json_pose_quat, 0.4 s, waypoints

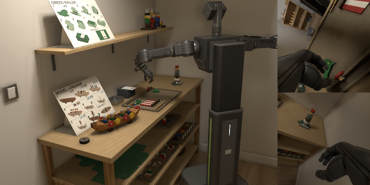R 402 -329 1093, 0 0 -100, 96 26 0, 19, tips 12 24 105, 20 55 105, 5 55 105, -9 34 56, -18 33 50. L 539 346 951, 43 -4 -90, 62 74 26, 18, tips 13 -23 104, 20 -55 105, 5 -54 105, -9 -34 55, -18 -33 50. Base. Camera -1610 1028 1574, 92 -25 -30, -28 -96 -4
{"right": {"position": [0.402, -0.329, 1.093], "rotation": [0.001, 0.607, 0.794, -0.001], "gripper": 0.019, "thumb": [0.012, 0.024, 0.105], "index": [0.020, 0.055, 0.105], "middle": [0.005, 0.055, 0.105], "ring": [-0.009, 0.034, 0.056], "little": [-0.018, 0.033, 0.050]}, "left": {"position": [0.539, 0.346, 0.951], "rotation": [0.213, 0.353, 0.909, 0.059], "gripper": 0.018, "thumb": [0.013, -0.023, 0.104], "index": [0.020, -0.055, 0.105], "middle": [0.005, -0.054, 0.105], "ring": [-0.009, -0.034, 0.055], "little": [-0.018, -0.033, 0.050]}, "base": [0.000, 0.000, 0.000]}

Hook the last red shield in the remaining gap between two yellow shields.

{"right": {"position": [0.399, -0.329, 1.094], "rotation": [0.002, 0.607, 0.795, -0.001], "thumb": [0.012, 0.024, 0.104], "ring": [-0.009, 0.034, 0.055], "little": [-0.018, 0.033, 0.049]}, "left": {"position": [0.537, 0.346, 0.952], "rotation": [0.215, 0.354, 0.908, 0.062], "gripper": 0.019, "index": [0.019, -0.056, 0.106], "little": [-0.017, -0.033, 0.050]}, "base": [0.011, -0.005, -0.002]}
